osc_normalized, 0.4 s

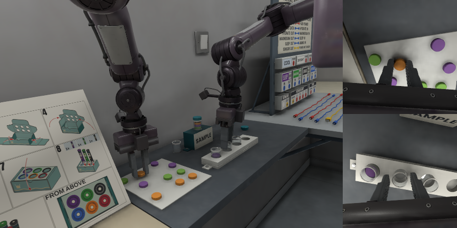R 393 -9 46, 10 3 -99, 28 -96 0, 40. L 504 254 23, 0 0 -100, -23 -97 0, 23. Base. Camera -10 601 324, 71 -67 -23, -70 -71 -9

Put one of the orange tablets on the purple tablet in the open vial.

[0.142, -0.200, 0.135, -0.019, 0.047, 0.001, 0.22, -0.205, -0.371, 0.169, 0.000, 0.000, 0.000, 0.64, 0.000, 0.000, 0.000]
